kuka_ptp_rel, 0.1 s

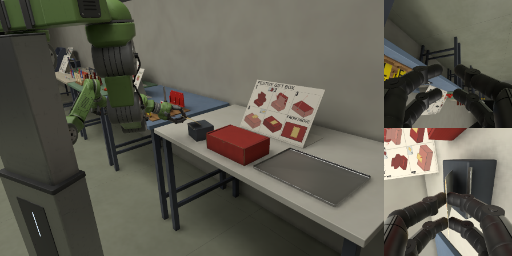R joints -35 11 34 49 91 92 51, 653 -62 137, 69 -56 -46, -35 29 -89, 0, tips 18 -7 146, 18 4 145, -18 5 145, -18 -6 145. L joints 16 -14 29 108 133 96 82, 521 403 169, 55 46 -70, -65 76 -1, 14, tips 18 15 146, 18 -15 147, -18 -15 146, -18 15 147. Torso joints 738. Base. Camera -523 -786 598, 81 47 -36, 47 -88 -7

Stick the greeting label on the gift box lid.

R: PTP_REL {A1 0.87, A2 -2.70, A3 2.41, A4 2.79, A5 0.95, A6 -0.07, A7 -2.97}
L: PTP_REL {A1 -0.01, A2 -0.05, A3 0.02, A4 0.06, A5 -0.01, A6 0.02, A7 -0.01}
L: GRIP(13.5)
